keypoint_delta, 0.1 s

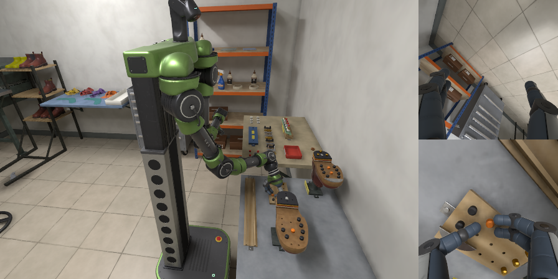R 340 922 986, 0 100 0, -61 0 79, 19, tips 0 -20 131, 12 16 130, -12 16 130. L 21 818 1534, 6 88 47, -79 33 -51, 126, tips 0 75 145, 12 -74 147, -12 -74 147. Base. Camera 1703, -2 48 88, 100 3 0

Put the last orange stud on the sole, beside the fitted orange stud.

R499493502497499504502499497t500502499i500500500m500500500 L500500500500500500499500500 B500500500
